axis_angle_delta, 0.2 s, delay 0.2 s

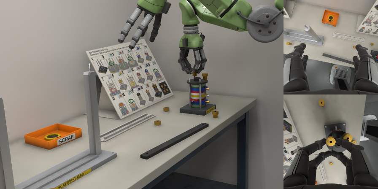R 532 -143 163, 0 0 -100, -100 9 0, 19, tips 19 -17 147, 18 18 146, -18 7 143, -18 -6 143. L 469 321 348, 47 8 -88, 17 -98 0, 126, tips 18 74 147, 18 -74 147, -18 -74 147, -18 74 147. Base. Camera -234 1352 478, 55 -80 -23, -83 -55 -5

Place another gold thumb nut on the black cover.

right position: 0.0 0.0 -0.8; rotation: 0.35 -0.94 0.01 0.1; gripper: 0.4; thumb: 0.0 1.0 -0.4; index: 0.0 -1.5 -0.6; middle: 0.0 -0.5 -0.3; ring: 0.0 0.5 -0.2
left position: 0.0 0.0 0.0; thumb: 0.0 0.0 0.0; ring: 0.0 0.0 0.0
base: 0.0 0.0 0.0
